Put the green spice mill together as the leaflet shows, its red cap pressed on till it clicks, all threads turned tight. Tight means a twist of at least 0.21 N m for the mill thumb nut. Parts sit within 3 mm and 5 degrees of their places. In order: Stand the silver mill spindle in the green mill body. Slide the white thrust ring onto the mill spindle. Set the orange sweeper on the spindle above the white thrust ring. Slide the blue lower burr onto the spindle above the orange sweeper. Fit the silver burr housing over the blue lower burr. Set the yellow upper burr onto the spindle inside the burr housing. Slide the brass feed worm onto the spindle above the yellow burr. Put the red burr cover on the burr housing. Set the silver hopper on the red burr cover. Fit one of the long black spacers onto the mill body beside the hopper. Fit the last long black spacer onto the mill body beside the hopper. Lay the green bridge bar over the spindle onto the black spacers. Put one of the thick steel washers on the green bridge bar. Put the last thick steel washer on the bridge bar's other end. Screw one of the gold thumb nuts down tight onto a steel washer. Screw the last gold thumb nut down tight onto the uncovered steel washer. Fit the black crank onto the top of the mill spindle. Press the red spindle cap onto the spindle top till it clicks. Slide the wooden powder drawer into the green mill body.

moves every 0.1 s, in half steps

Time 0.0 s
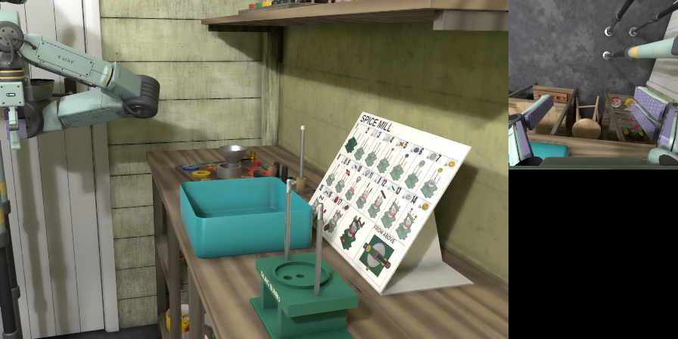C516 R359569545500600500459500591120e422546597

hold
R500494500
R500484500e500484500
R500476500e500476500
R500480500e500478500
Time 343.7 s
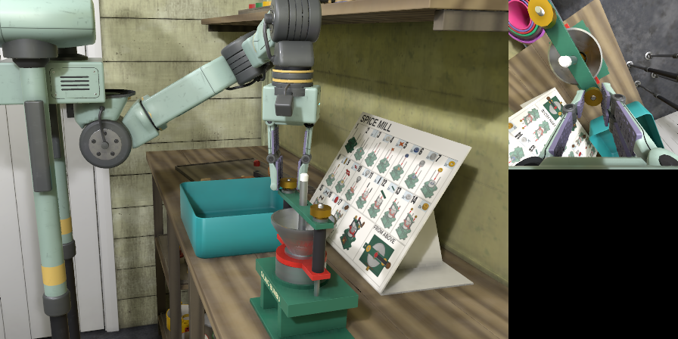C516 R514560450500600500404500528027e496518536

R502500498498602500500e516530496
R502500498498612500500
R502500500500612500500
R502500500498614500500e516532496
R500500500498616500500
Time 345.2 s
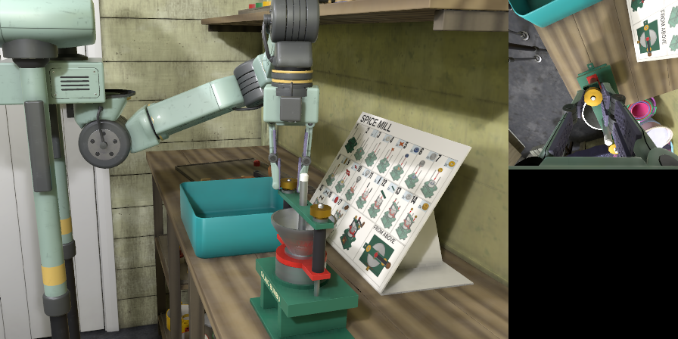C516 R514560450500600500598500482027e502530534

R502500502500614500500e500500502
R502500502500612500500e502504498
R502500502500614500500e500500500
R504500501500614500500e498498502
R504500501500612500500e502504498
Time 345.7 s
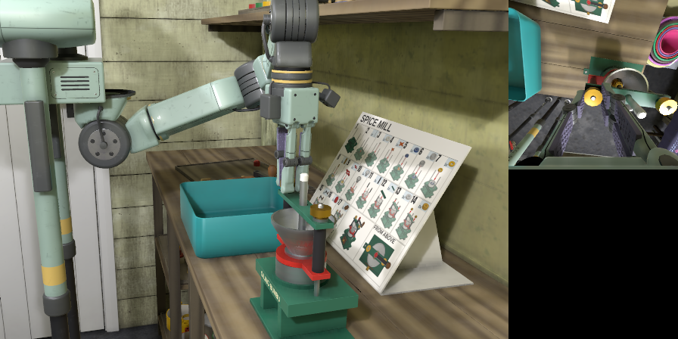C516 R514560450500600500534500406027e502530534

R504500501500612500500e500498498
R504500501500616500500e500498500
R504500499500612500500e502504498
R504500499500610500500e498496500
R504500499500604500500e500500500
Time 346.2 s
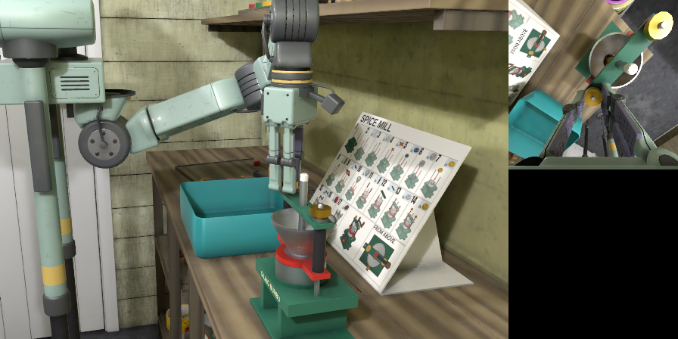C516 R514560450500600500438500421027e502530534

R504500499500590500510
R504500499500552500500
R504500499500510500500
R500500500500464500500e495486505
R498500500500426500500
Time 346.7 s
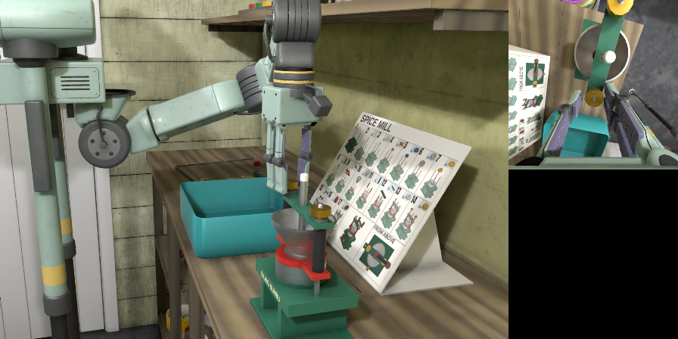C516 R515560450500600500417500444037e502531534

R500500500500404500500e489474508
R500500500500392500500
R500498500500388500500e485468510
R500500500500388500500
R500500500500388500500e485466506
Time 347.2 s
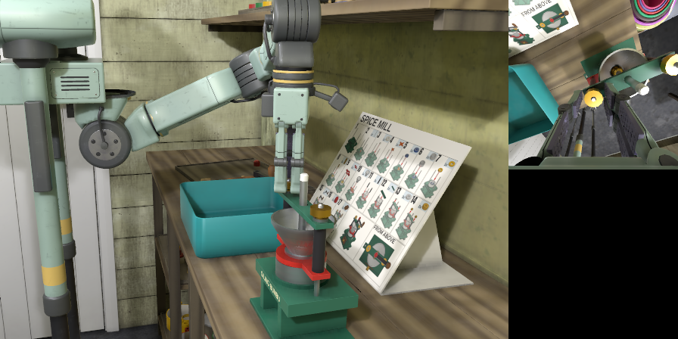C516 R514560450500600500498500400037e499524536

R500500500500388500500e490482503
R500498500500388500500
R500500500500388500500e498496500
R500500500500388500500e502502500
R500500500500388500500
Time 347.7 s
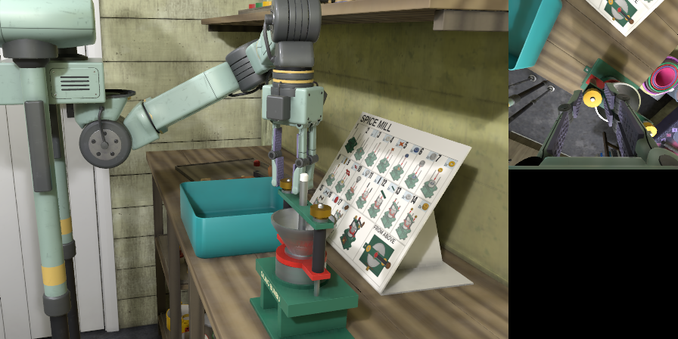C516 R515560450500600500584500445037e498521536

R500500500500386500500e502504500
R500500500500388500500
R500502500500386500500e504508499
R500500500500386500500
R498500498500390500500e502504500
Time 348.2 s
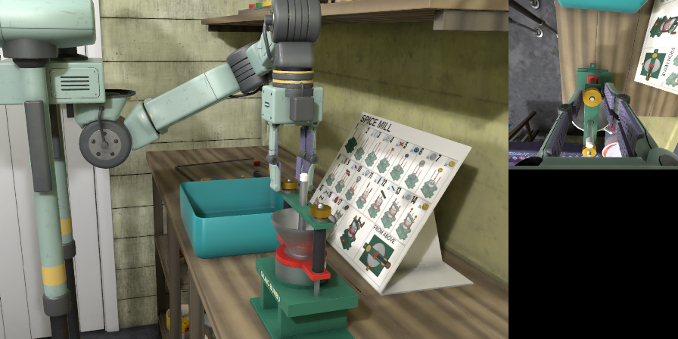C516 R515560450500600500590500543037e498521536

R500498500500386500500
R500500500500386500500e502506500
R500500500500390500500
R500502500500388500500e500502500
R500498500500388500500e500500502
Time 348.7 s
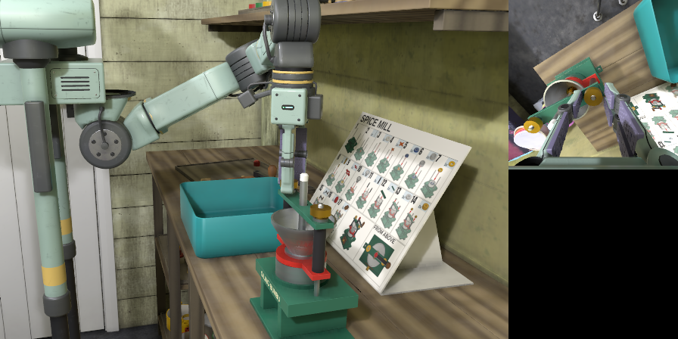C516 R514560450500600500510500599037e497521536

R500500500500386500500e502504502
R500500500500386500500e500500502
R500500500500388500500e502506502
R500500500500390500500
R500500500500398500500
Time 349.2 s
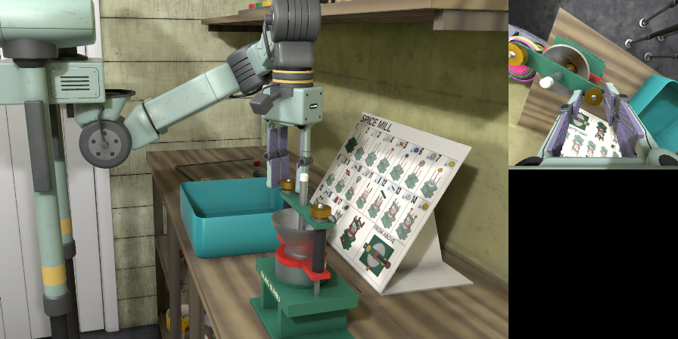C516 R514560450500600500421500561037e498521536

R500500500500408500481
R500500500500442500500
R500500500500474500500
hold
hold
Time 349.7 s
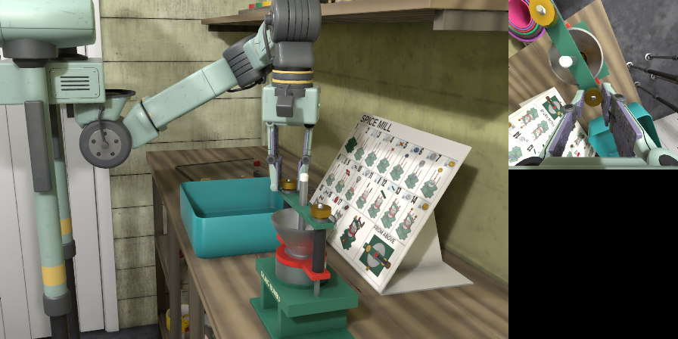C516 R514560450500600500402500519027e496518536

hold
hold
R502500500500536500500
R502500500500576500500
R502500500498600500500
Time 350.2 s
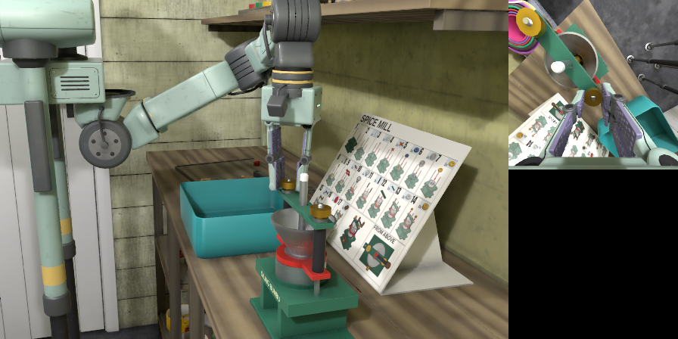C516 R514560450500600500410500543027e498521536

R502500500498610500500e516530496
R502500500500612500500
R502500500500614500500
R502500500500616500500e511530492
R502500500500614500500
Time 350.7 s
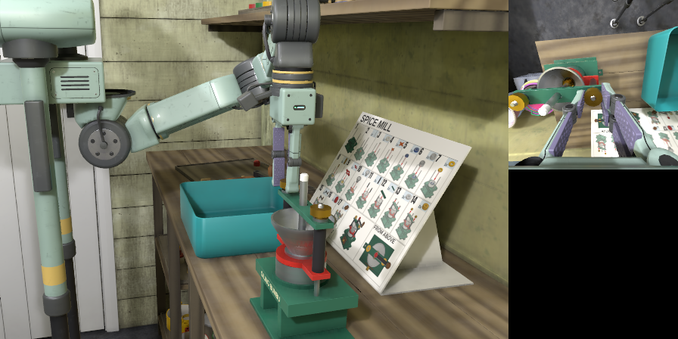C516 R514560450500600500489500599027e501529534

R502500500500614500500e502504498
R502500500500612500500e498496502
R502500500500614500500e500502502
R502500500500612500500e498498502
R502500500498612500500e501502504
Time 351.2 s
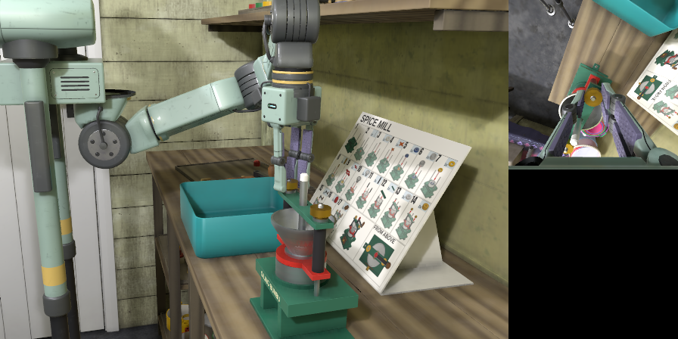C516 R514560450500600500580500560027e502530534

R502500500498612500500e500500502
R502500500500614500500e499498504
R502500500500614500500e500500502
R502500500500612500500e498496502
R502500500500614500500e500504502
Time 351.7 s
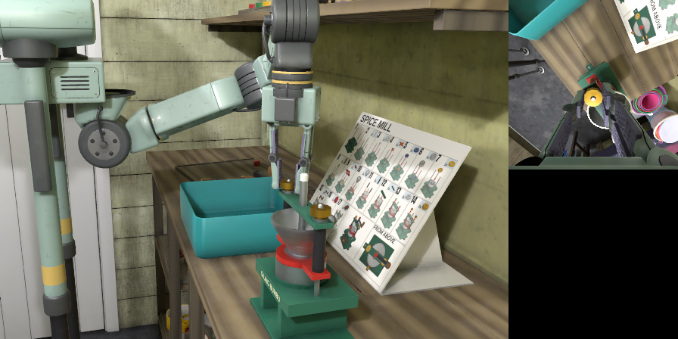C516 R514560450500600500593500463027e502530534

R502500500500614500500e498498502
R502500500500614500500e498498502
R502500500500612500500e502508502
R502500500500612500500e500500502
R502500500500612500500e500498500
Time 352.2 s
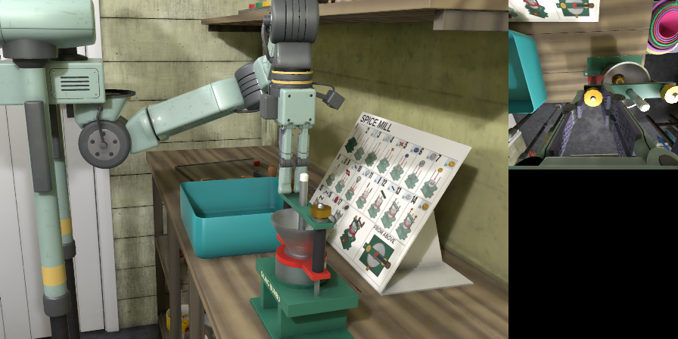C516 R514560450500600500515500401027e502530534

R502500500500614500500e502504500
R502500500500614500500e498498502
R502500500500612500500e500500500
R502500500500604500500
R502500500500590500510e507518493
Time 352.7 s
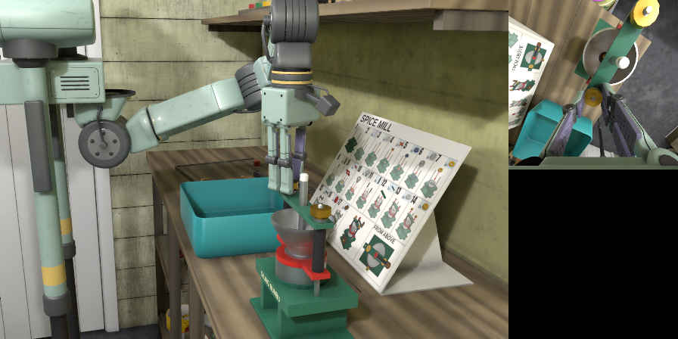C516 R514560450500600500424500435027e502532534

R502500500500552500500
R502500500500510500500
R500500500500464500500
R500500500500428500500e493482505
R500500500500402500500
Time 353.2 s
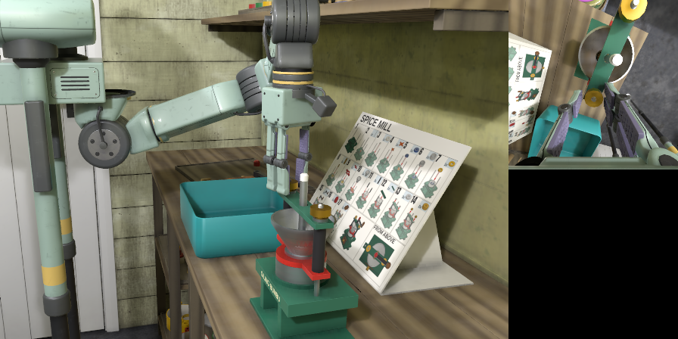C516 R514561450500600500426500433037e502532534

R500498500500390500500e489472510
R500500500500390500500
R498500500500390500500e487470508
R498500500500390500500e483466508
R500498500500388500500
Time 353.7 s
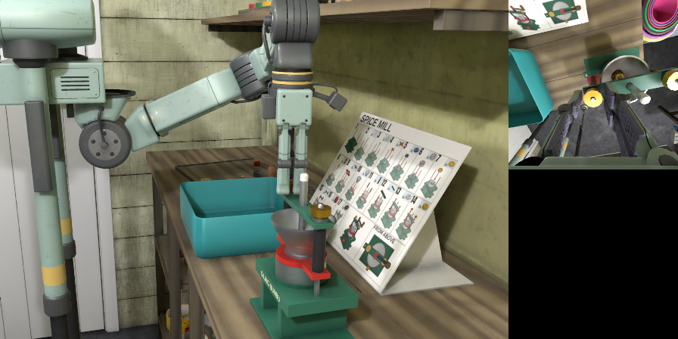C516 R514561450500600500517500401037e499524535

R502500500498386500500
R502502500498388500500e497494504
R500500502500388500500
R498498500500388500500e502502500
R498498500500388500500
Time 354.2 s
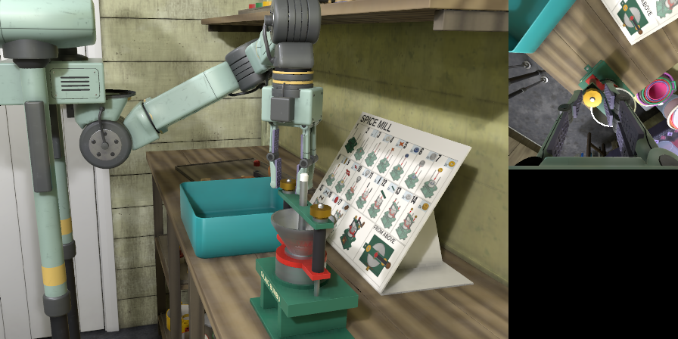C516 R514560450500600500593500464037e498521536

R500502500500388502500e504506497
R500500500500388500500
R500500500500388500500e502506500
R500500500500388500500
R500502500500386500500e502506500
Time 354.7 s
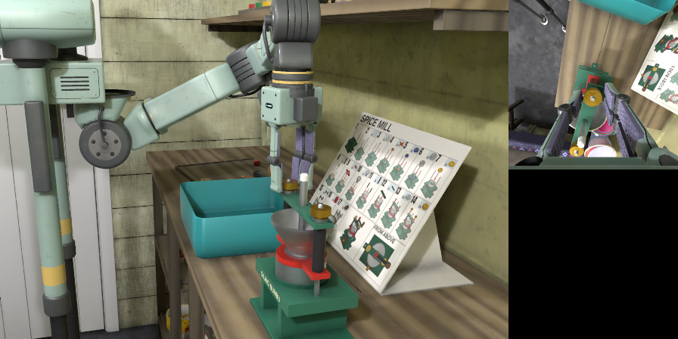C516 R514561450500600500579500562037e498521536

R500500500500390500500
R500500500500388500500e504506499
R500498500500386500500
R500500500500390500500e500500500
R500500500500386500500e498498500
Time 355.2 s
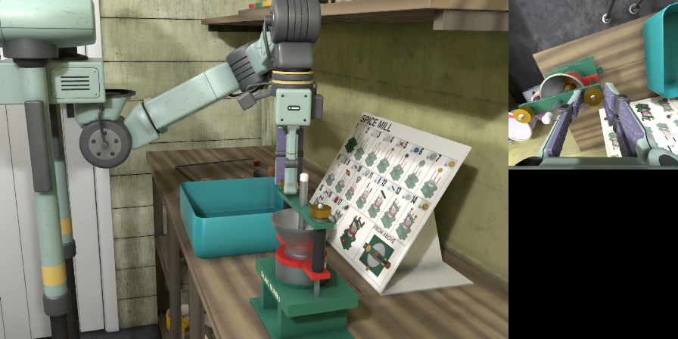C516 R514560450500600500489500599037e498521536

R500500500500388500500e502504500
R500500500500388500500e500500500
R500500500500388500500
R500500500500396500500
R500500500500410500481
